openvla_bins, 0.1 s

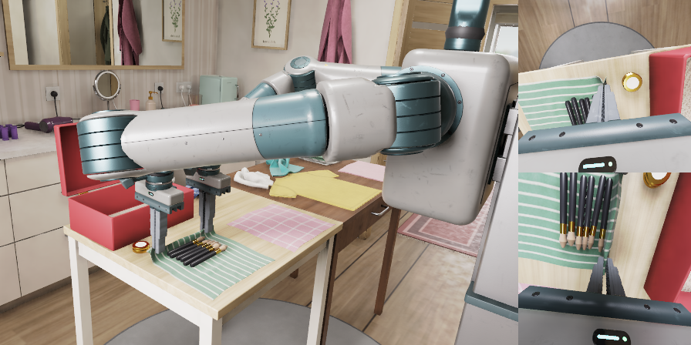R -152 157 1165, -7 95 30, -80 -23 55, 7. L -256 190 1030, -8 95 31, -80 -24 55, 2. Base. Camera 534, 7 -95 -30

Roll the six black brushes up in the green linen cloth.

131 126 126 131 127 132 13 130 126 125 131 128 133 0 128 128 128
